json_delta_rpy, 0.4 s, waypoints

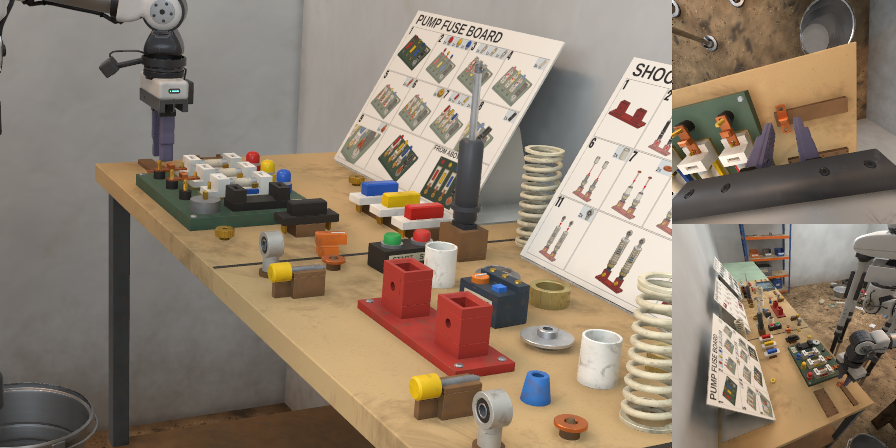R 664 5 813, 0 0 -100, 57 82 1, 27. Base. Camera -728 -1085 1208, 84 46 -28, 50 -87 6

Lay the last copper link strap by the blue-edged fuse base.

{"arm": {"position": {"x": 0.2, "y": -0.5, "z": -16.4}, "rotation": {"roll": 0.0, "pitch": 0.0, "yaw": 0.3}}}
